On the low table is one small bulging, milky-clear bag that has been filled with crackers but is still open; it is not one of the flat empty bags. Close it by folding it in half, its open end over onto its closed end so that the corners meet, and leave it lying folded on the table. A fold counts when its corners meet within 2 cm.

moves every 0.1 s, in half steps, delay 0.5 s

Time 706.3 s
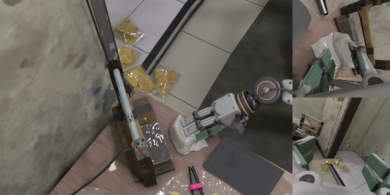C556 R599703547407507464463488592112e744708527 L506761396413546480455411490043e648703382

L506494501503500488497
L510490501507500475500
L512488503508500469500
L514490504508500469500
L513494506508502469500
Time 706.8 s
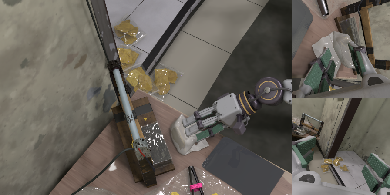C556 R599704547407507464463488592112e744708527 L506761396413546480455411490043e649703382

L514498504506502468500
L514500504506500468500
L514502504508500469500
L512502503508500469500
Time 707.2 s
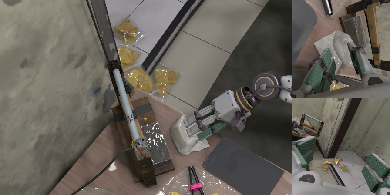C556 R599703547407507464463488592112e744708527 L509760396424563483439422486040e641695369

L510502501505500472500
L506498501504500482500
hold
hold
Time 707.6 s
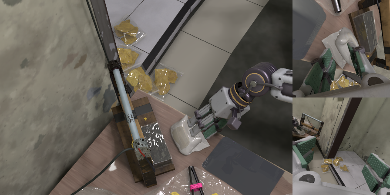C556 R599704547407507464463488592112e744708527 L511761397440579487423439483040e632687361

hold
L502486500
L506476503500500498504
L508470503
